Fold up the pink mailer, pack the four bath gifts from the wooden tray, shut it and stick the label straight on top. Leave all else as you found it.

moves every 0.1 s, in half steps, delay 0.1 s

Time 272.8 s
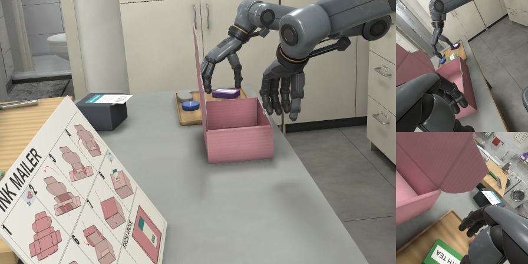C520 R512615653500600500405500469073t517501624i528592625m506592625r483592621e621580677 L544600550500600500532500405031t517477624i526429624m506429624r485429621e607517468

L503500500
hold
hold
hold
R500518500t500499500i500501500m500501500r500501500
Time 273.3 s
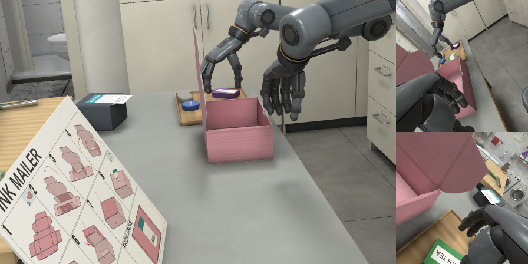C520 R512615653500600500405500470073t517501624i528592625m506592625r483592621e622580677 L545600550500600500532500405031t517477624i526429624m506429624r485429621e607517468

R500536500
R501542499
R501542499
R500540500
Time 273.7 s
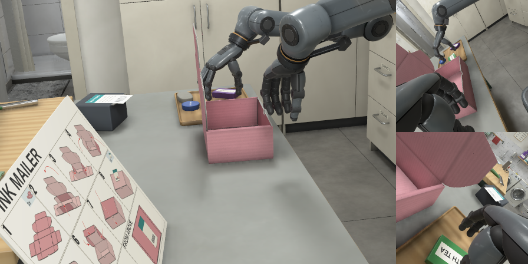C520 R512621653500600500405500470075t517501624i528592625m506592625r483592621e622580676 L545600550500600500532500405031t517477624i526429624m506429624r485429621e607517468

R500534500
R500530500
R501526501
R500516500
